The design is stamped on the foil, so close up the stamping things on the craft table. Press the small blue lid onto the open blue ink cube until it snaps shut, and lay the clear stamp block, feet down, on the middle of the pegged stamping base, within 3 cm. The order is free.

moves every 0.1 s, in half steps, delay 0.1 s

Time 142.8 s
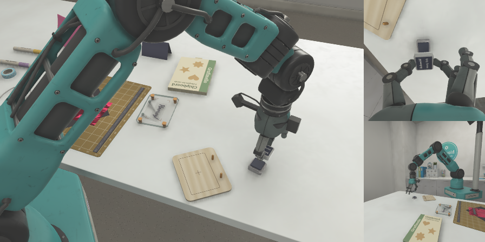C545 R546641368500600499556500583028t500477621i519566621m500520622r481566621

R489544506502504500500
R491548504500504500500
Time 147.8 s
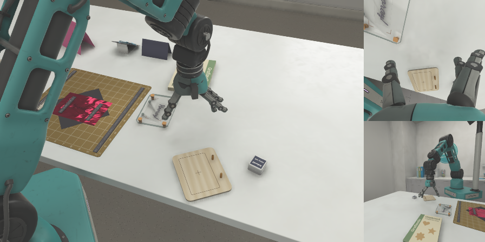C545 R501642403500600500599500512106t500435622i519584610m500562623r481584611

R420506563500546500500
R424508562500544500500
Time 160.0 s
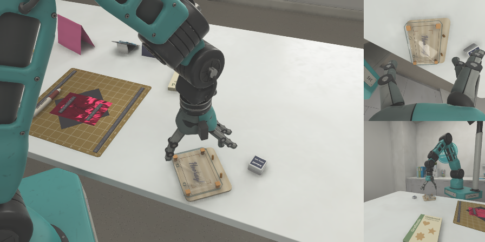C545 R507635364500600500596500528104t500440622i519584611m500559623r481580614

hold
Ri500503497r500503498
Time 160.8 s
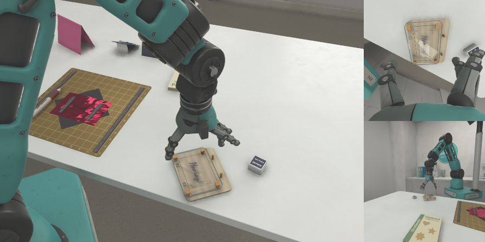C545 R507635364500600500596500528104t500440622i519584611m500559623r481586609

hold
hold
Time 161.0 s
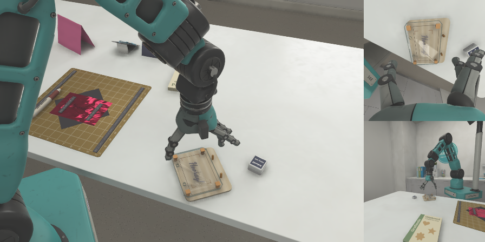C545 R507635364500600500596500528104t500440622i519584611m500559623r481586609

hold
hold
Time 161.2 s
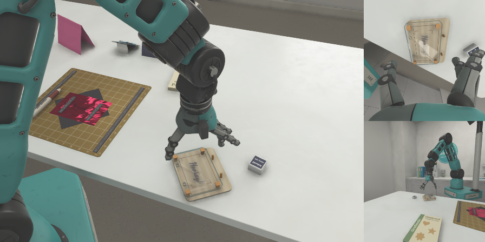C545 R507635364500600500596500528104t500440622i519584611m500559623r481586609

done
